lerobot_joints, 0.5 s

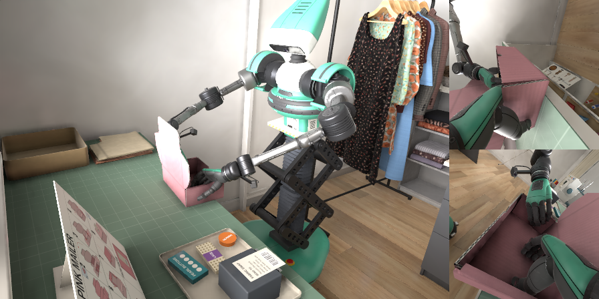R joints 68 21 -69 57 94 -62 -62, 581 -44 777, 1 0 -100, 11 99 0, 51, tips 17 14 125, 22 79 125, 4 79 125, -12 80 122, -27 82 109. L joints 89 47 -116 90 -33 4 51, 592 122 789, 74 -6 -67, 11 99 3, 18, tips 12 -32 124, 20 -67 125, 3 -62 127, -12 -58 121, -28 -58 110. Torso joints 238. Base. Camera 1115 1079 1440, -51 -77 -39, -84 54 3
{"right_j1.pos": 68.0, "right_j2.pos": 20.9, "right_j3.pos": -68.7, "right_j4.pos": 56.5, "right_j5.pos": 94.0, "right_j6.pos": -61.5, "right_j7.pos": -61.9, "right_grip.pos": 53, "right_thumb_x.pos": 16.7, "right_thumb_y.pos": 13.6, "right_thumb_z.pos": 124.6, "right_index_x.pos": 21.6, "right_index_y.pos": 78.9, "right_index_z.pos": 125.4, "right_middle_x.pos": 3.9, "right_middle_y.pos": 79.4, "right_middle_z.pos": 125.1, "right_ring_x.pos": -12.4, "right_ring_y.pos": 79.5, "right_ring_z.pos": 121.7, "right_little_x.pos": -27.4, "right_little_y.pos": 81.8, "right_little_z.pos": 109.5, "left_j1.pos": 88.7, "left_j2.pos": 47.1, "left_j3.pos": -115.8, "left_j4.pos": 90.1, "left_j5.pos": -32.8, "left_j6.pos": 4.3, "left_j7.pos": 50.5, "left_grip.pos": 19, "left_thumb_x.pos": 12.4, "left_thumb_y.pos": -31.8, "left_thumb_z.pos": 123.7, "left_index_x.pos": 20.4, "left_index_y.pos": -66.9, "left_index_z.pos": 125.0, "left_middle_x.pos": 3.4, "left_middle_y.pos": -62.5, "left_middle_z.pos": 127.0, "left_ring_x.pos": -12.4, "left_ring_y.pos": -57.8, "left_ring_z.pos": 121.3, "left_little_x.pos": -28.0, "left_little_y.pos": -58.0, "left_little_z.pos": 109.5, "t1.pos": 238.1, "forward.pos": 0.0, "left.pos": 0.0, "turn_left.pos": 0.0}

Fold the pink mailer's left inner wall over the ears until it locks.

{"right_j1.pos": 67.2, "right_j2.pos": 20.4, "right_j3.pos": -69.1, "right_j4.pos": 55.1, "right_j5.pos": 93.9, "right_j6.pos": -61.2, "right_j7.pos": -63.2, "right_grip.pos": 60, "right_thumb_x.pos": 15.1, "right_thumb_y.pos": 9.2, "right_thumb_z.pos": 125.0, "right_index_x.pos": 21.8, "right_index_y.pos": 83.8, "right_index_z.pos": 126.0, "right_middle_x.pos": 3.9, "right_middle_y.pos": 79.4, "right_middle_z.pos": 125.1, "right_ring_x.pos": -12.4, "right_ring_y.pos": 79.7, "right_ring_z.pos": 121.7, "right_little_x.pos": -27.3, "right_little_y.pos": 82.0, "right_little_z.pos": 109.4, "left_j1.pos": 69.3, "left_j2.pos": 52.1, "left_j3.pos": -90.6, "left_j4.pos": 87.1, "left_j5.pos": -27.7, "left_j6.pos": 15.8, "left_j7.pos": 39.4, "left_grip.pos": 0, "left_thumb_x.pos": 19.4, "left_thumb_y.pos": -70.6, "left_thumb_z.pos": 104.5, "left_index_x.pos": 20.6, "left_index_y.pos": -46.4, "left_index_z.pos": 118.4, "left_middle_x.pos": 4.6, "left_middle_y.pos": -45.3, "left_middle_z.pos": 119.7, "left_ring_x.pos": -11.4, "left_ring_y.pos": -52.6, "left_ring_z.pos": 119.4, "left_little_x.pos": -27.9, "left_little_y.pos": -56.9, "left_little_z.pos": 109.5, "t1.pos": 237.7, "forward.pos": 0.0, "left.pos": 0.0, "turn_left.pos": 0.0}
